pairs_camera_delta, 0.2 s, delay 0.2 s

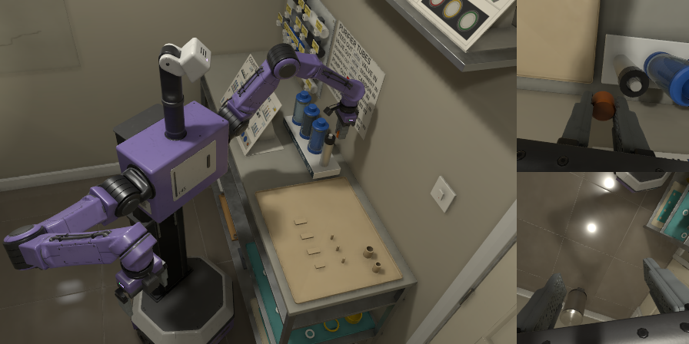R -271 294 1036, -7 69 72, 64 -52 57, 94. L 330 -155 1736, -7 69 72, -21 -71 67, 27. Base. Camera 1366, 7 -69 -72

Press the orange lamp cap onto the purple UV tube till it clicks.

R: position x=-2 y=+1 z=-1 rotation rx=+0.0 ry=+0.1 rz=-0.1 | L: position x=+0 y=+1 z=-2 rotation rx=+0.1 ry=+0.0 rz=+0.0 grip=-27 | base forward=+0 left=+0 turn_left=+4.0
